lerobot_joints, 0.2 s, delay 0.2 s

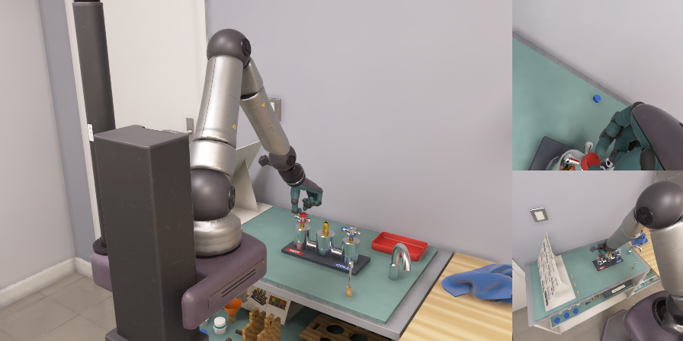R joints -25 39 -19 112 30 -4 -7, 562 60 141, 0 0 -100, 99 -17 0, 5, tips 18 31 107, 19 59 108, 6 43 74, -10 40 66, -21 39 60. Torso joints 737. Base. Camera -608 -609 724, 77 56 -32, 58 -81 -1
{"j1.pos": -24.8, "j2.pos": 39.1, "j3.pos": -18.8, "j4.pos": 111.8, "j5.pos": 30.4, "j6.pos": -4.3, "j7.pos": -7.4, "grip.pos": 5, "thumb_x.pos": 17.8, "thumb_y.pos": 31.1, "thumb_z.pos": 106.5, "index_x.pos": 18.6, "index_y.pos": 59.0, "index_z.pos": 108.2, "middle_x.pos": 6.3, "middle_y.pos": 43.2, "middle_z.pos": 74.1, "ring_x.pos": -10.1, "ring_y.pos": 40.0, "ring_z.pos": 66.0, "little_x.pos": -21.4, "little_y.pos": 39.0, "little_z.pos": 59.6, "t1.pos": 736.5, "forward.pos": 0.0, "left.pos": 0.0, "turn_left.pos": 0.0}

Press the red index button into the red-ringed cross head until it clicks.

{"j1.pos": -23.2, "j2.pos": 40.5, "j3.pos": -16.8, "j4.pos": 111.8, "j5.pos": 29.8, "j6.pos": -6.1, "j7.pos": -7.1, "grip.pos": 0, "thumb_x.pos": 17.7, "thumb_y.pos": 37.3, "thumb_z.pos": 106.6, "index_x.pos": 18.8, "index_y.pos": 57.3, "index_z.pos": 108.2, "middle_x.pos": 6.3, "middle_y.pos": 43.4, "middle_z.pos": 73.5, "ring_x.pos": -10.2, "ring_y.pos": 40.0, "ring_z.pos": 66.1, "little_x.pos": -21.1, "little_y.pos": 39.1, "little_z.pos": 60.0, "t1.pos": 736.5, "forward.pos": 0.0, "left.pos": 0.0, "turn_left.pos": 0.0}
